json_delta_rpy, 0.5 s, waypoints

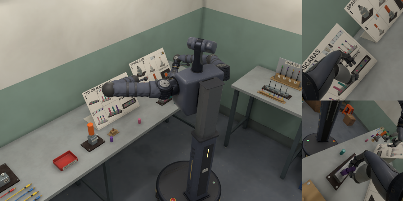R 529 -136 103, -3 3 -100, -65 76 4, 7, tips 11 35 123, 24 57 124, 5 57 124, -10 43 56, -22 42 51. L 468 281 169, 0 -1 -100, -100 0 0, 31, tips 15 -24 125, 24 -70 125, 7 -70 125, -10 -41 66, -22 -39 60. Base. Camera -1287 996 1494, 72 -36 -59, -45 -89 0

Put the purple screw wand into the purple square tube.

{"right": {"position": {"x": -2.6, "y": -1.0, "z": -4.2}, "rotation": {"roll": -0.1, "pitch": 0.4, "yaw": -55.7}, "grip": 0.00, "thumb": {"thumb_x": 6.0, "thumb_y": 14.0, "thumb_z": -4.0}, "index": {"index_x": -2.1, "index_y": -7.8, "index_z": -2.4}, "middle": {"middle_x": -0.1, "middle_y": -6.2, "middle_z": -2.5}, "ring": {"ring_x": -0.1, "ring_y": 0.3, "ring_z": -0.2}, "little": {"little_x": 0.3, "little_y": 0.0, "little_z": 0.0}}, "left": {"position": {"x": 0.4, "y": -0.1, "z": 0.1}, "rotation": {"roll": 0.1, "pitch": 0.0, "yaw": 0.0}, "thumb": {"thumb_x": -0.7, "thumb_y": -0.1, "thumb_z": 0.1}, "index": {"index_x": 0.0, "index_y": 0.3, "index_z": 0.0}, "middle": {"middle_x": 0.0, "middle_y": -0.1, "middle_z": 0.0}, "ring": {"ring_x": 0.0, "ring_y": 0.2, "ring_z": -0.7}, "little": {"little_x": 0.2, "little_y": 0.1, "little_z": 0.0}}}
